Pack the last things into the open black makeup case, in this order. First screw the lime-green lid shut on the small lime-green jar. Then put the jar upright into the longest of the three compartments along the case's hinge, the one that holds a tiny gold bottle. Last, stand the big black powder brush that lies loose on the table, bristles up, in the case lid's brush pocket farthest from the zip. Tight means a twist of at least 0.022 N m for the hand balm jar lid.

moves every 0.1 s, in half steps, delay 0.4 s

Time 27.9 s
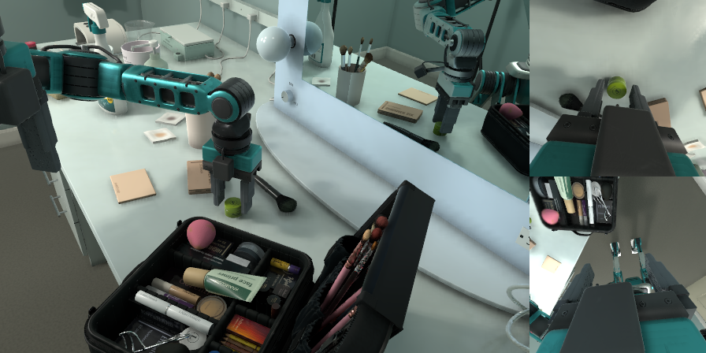C535 R446562328500600500480500402094e412520263 L491629410500600500405500530047e423576436

hold
hold
L500500500500500500500
L500504500
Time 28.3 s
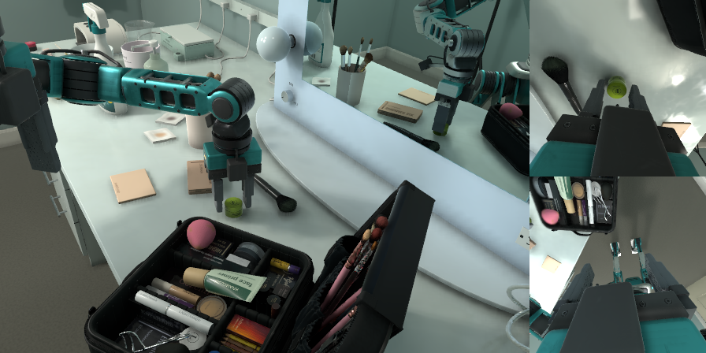C535 R446562328500600500480500402094e412520263 L491629410500600500405500469040e422578435

L500510500
L500514500
hold
hold
L500514500500512500500
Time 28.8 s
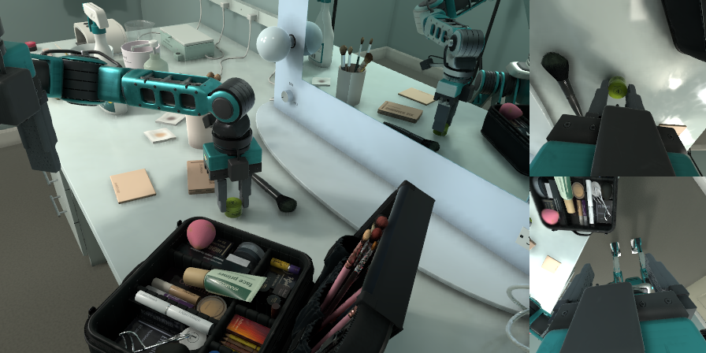C535 R446562328500600500480500402094e412520263 L492629410500600500406500466033e422578435

L500514500500548500500
L500514500500580502500
L500512500500592502500
L500512500500596500500
L498512500500596500500
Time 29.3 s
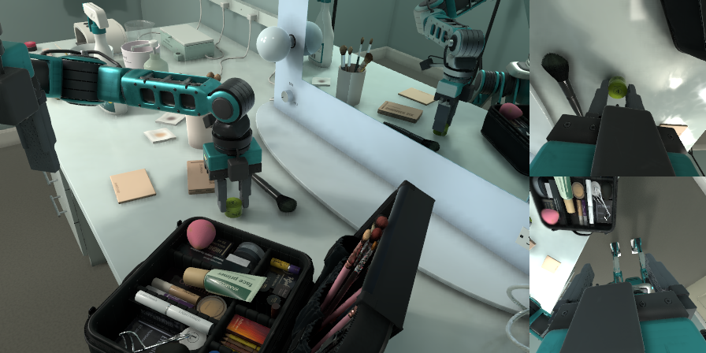C535 R446562327500600500480500402094e412520263 L492629410500600500405500470033e422578435

L498514500500596502500
L498514500500594502500
L498512500500594502500
L498512500500596502500
